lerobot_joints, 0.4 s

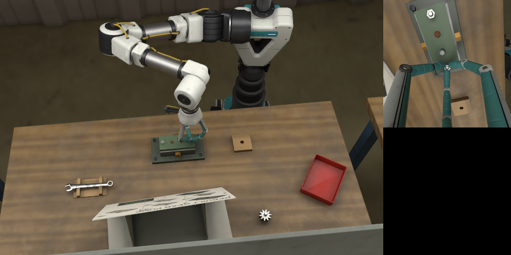R joints 130 65 -105 131 109 -92 -77, 471 -265 77, 0 0 -100, -79 62 0, 8, tips 0 -10 199, 10 5 199, -9 5 199. Torso joints 245. Base. Camera 1268 -207 1423, -53 -4 -85, -4 100 -2
{"j1.pos": 130.0, "j2.pos": 64.6, "j3.pos": -105.3, "j4.pos": 130.6, "j5.pos": 109.1, "j6.pos": -92.4, "j7.pos": -77.4, "grip.pos": 5, "thumb_x.pos": 0.0, "thumb_y.pos": -10.3, "thumb_z.pos": 199.1, "index_x.pos": 9.7, "index_y.pos": 4.7, "index_z.pos": 199.1, "middle_x.pos": -9.4, "middle_y.pos": 4.7, "middle_z.pos": 199.3, "t1.pos": 245.4, "forward.pos": 0.0, "left.pos": 0.0, "turn_left.pos": 0.0}

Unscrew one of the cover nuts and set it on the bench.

{"j1.pos": 126.1, "j2.pos": 64.9, "j3.pos": -100.8, "j4.pos": 130.6, "j5.pos": 108.6, "j6.pos": -94.1, "j7.pos": -139.3, "grip.pos": 0, "thumb_x.pos": 0.0, "thumb_y.pos": 0.3, "thumb_z.pos": 195.0, "index_x.pos": -2.6, "index_y.pos": -1.2, "index_z.pos": 194.0, "middle_x.pos": 3.7, "middle_y.pos": -2.0, "middle_z.pos": 193.4, "t1.pos": 246.5, "forward.pos": 0.0, "left.pos": 0.0, "turn_left.pos": 0.0}
